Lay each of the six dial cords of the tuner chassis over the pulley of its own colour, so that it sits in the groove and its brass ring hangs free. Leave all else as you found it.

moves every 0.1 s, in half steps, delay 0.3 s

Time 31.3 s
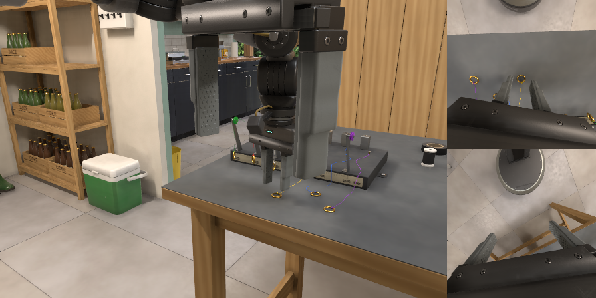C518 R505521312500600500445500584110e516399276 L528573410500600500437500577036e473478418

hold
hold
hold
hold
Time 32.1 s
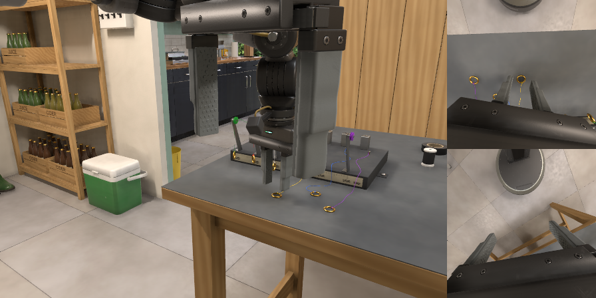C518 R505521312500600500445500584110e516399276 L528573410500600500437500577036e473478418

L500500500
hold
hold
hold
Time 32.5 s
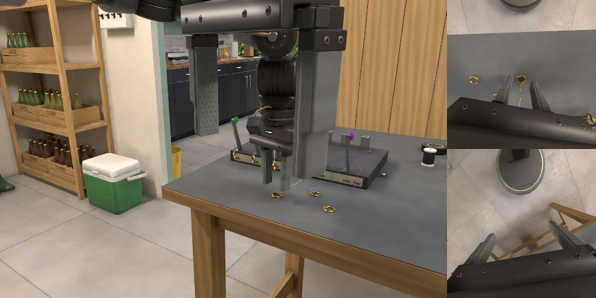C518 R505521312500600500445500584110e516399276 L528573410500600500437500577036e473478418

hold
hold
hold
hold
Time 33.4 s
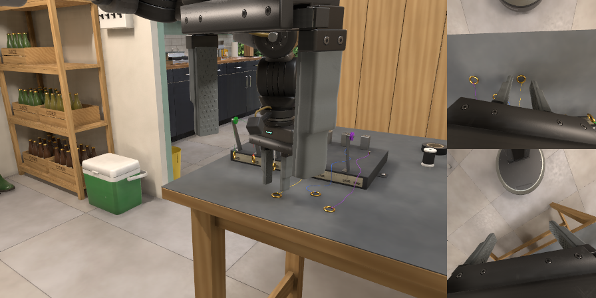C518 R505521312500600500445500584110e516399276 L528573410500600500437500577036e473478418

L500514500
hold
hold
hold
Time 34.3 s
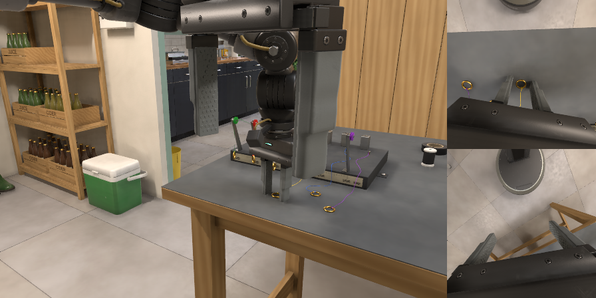C518 R505521312500600500445500584110e516399276 L528578410500600500437500577033e473482417

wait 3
L502486498
L505466495
L520438488
L532416479e521444481
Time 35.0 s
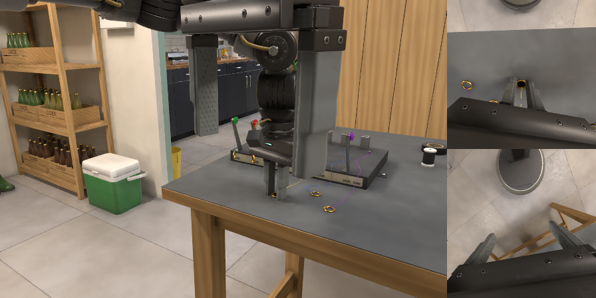C518 R505521312500600500445500584110e516399276 L528578410500600500437500577021e473482417

L536396478e525432472
L529390482e516426476
L520384490e509414476
L518382498e507410472
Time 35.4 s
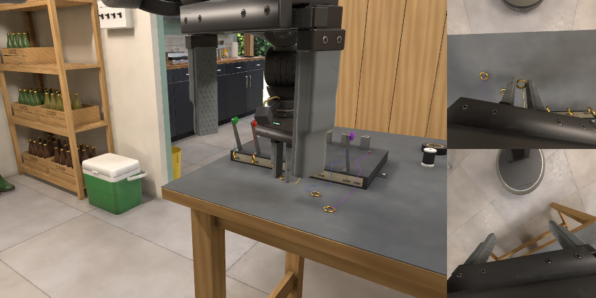C518 R505521312500600500445500584110e516399276 L532565408501600500437500577021e475476416

L523388512e510412461
L532398518e519428451
L547426509
L556458495
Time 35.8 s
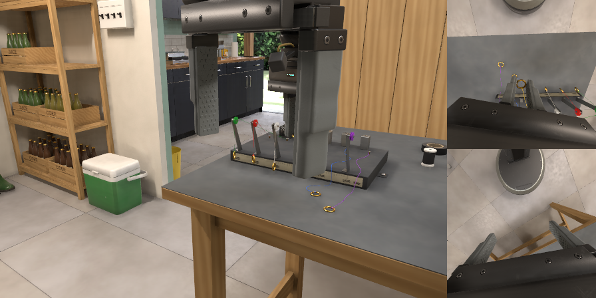C518 R505521312500600500445500584110e516399276 L537543406500600500437500577021e477460411

L550486486
L534500485
L516504491
hold
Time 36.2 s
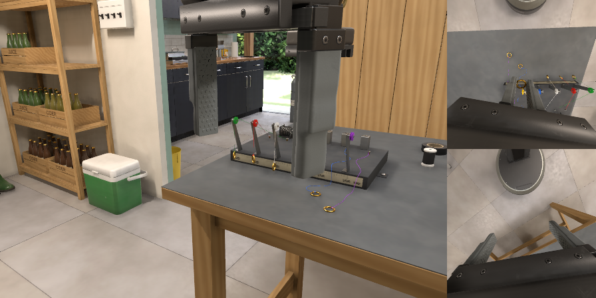C518 R505521312500600500445500584110e516399276 L546530407500600500437500577021e483450400

hold
hold
hold
hold
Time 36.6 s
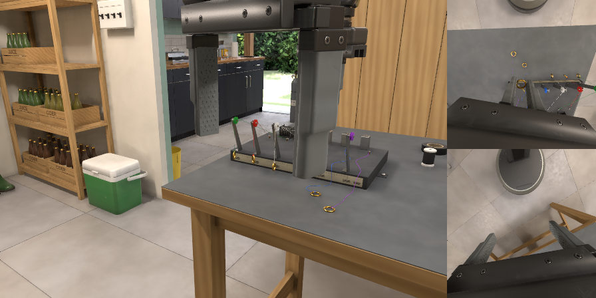C518 R505521312500600500445500584110e516399276 L549530406500600500437500577021e488452394

L496510493
L495520487
L492530483
L494532483
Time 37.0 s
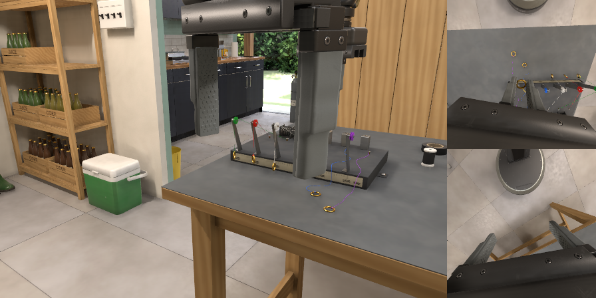C518 R505521312500600500445500584110e516399276 L549530406500600500437500577021e488452394

L492540481502500500500
L491546484504500497500
L486560491509500494500
L484574499512500489500e481532539
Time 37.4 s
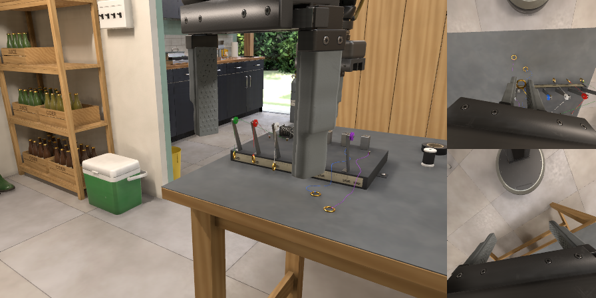C518 R505521312500600500445500584110e516399276 L548536402500600500437500577021e487454397

L485586515518500486500e481534537
L490590531519500484500e484546534
L503586546519500484500e490566529
L517574556520500486500e492576522
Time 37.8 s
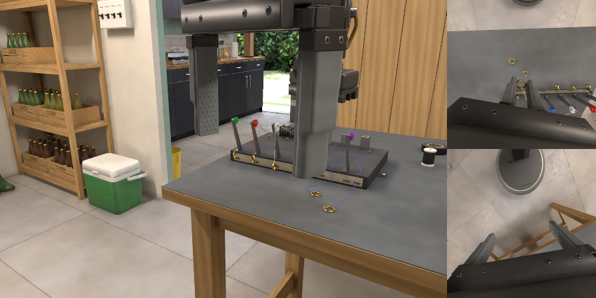C518 R505521312500600500445500584110e516399276 L545549401505600507436498577021e485460402

L528558560514500489500e505568503
Re500500500 L534538556509500494500e509548492
L529520543
L520508527
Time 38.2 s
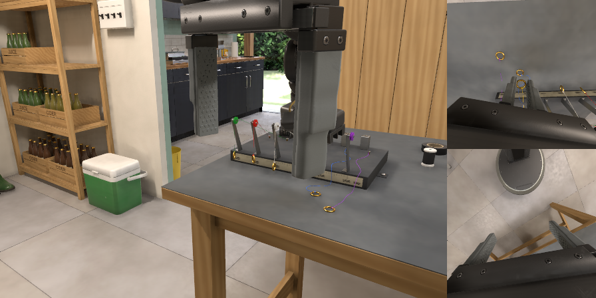C518 R505521312500600500445500584110e516399276 L546565410514597520436494577021e482471408

L509504513502502498500
L503500505
hold
hold
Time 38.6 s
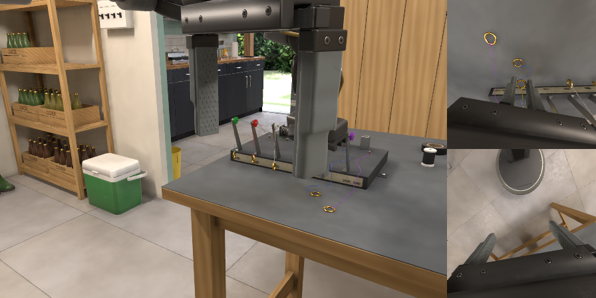C518 R505521312500600500445500584110e516399276 L551569418516596522436493577021e484478406

hold
hold
L500500498500500502515
hold
hold
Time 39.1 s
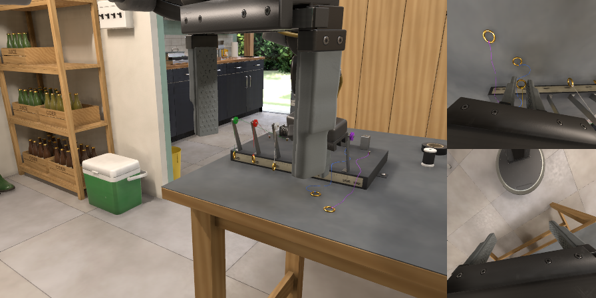C518 R505521312500600500445500584110e516399276 L552569418517596522436493577021e484478406

hold
hold
hold
hold
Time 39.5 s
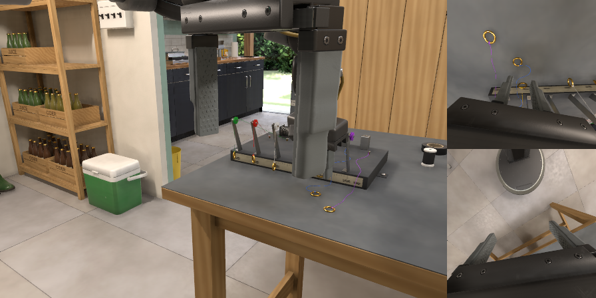C518 R505521312500600500445500584110e516399276 L552569418516596522436493577036e485478406

L492498489496494501500
L483496479492488502500
L482496473489480504500
L487498474485474507500
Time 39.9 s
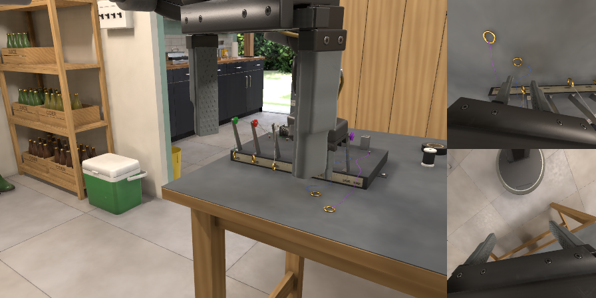C518 R505521312500600500445500584110e516399276 L552569418516596522436493577036e484478406

L491500477483470508500
L496500482481470508500
L499502486481472508500
L500506488483476508500
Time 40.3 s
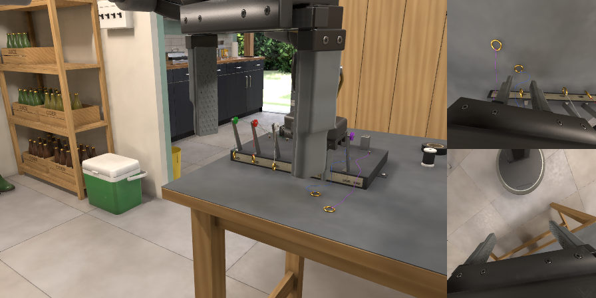C518 R505521312500600500445500584110e516399276 L549569414511598517428496569036e485479406

L499516494491484504500
L501524496496492501500
L502518500
hold
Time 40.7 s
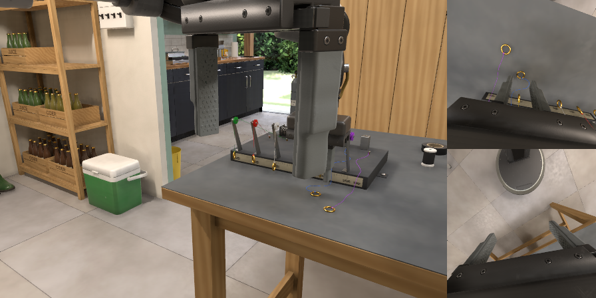C518 R505521312500600500445500584110e516399276 L548569411504600506416500554036e488481401

L500502500500500500500
L500500500
hold
hold
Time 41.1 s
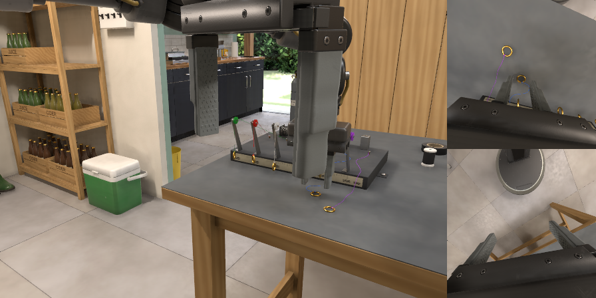C518 R505521312500600500445500584110e516399276 L548572410503600505414500551036e489484400

hold
hold
hold
hold
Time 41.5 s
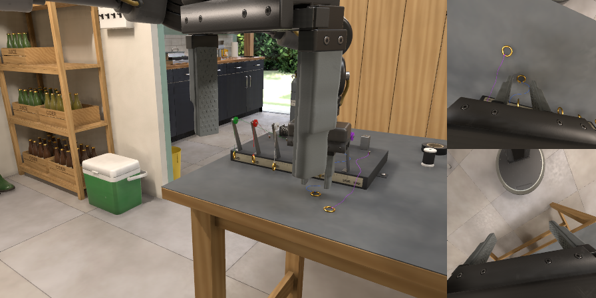C518 R505521312500600500445500584110e516399276 L548572410503600505414500551036e489484399

hold
hold
hold
hold
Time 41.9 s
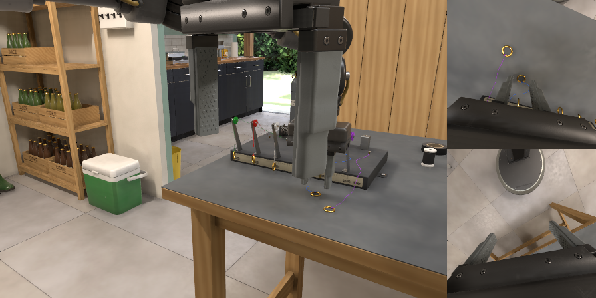C518 R505521312500600500445500584110e516399276 L548572410503600505414500551036e489484399

hold
L500514500
L500528500
L500532500
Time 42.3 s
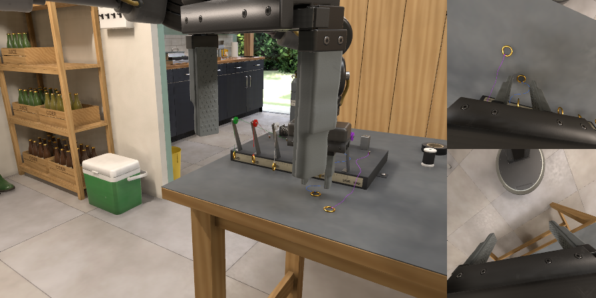C518 R505521312500600500445500584110e516399276 L549572410503600505414500551036e489484399

L500524502
hold
L500506500
hold
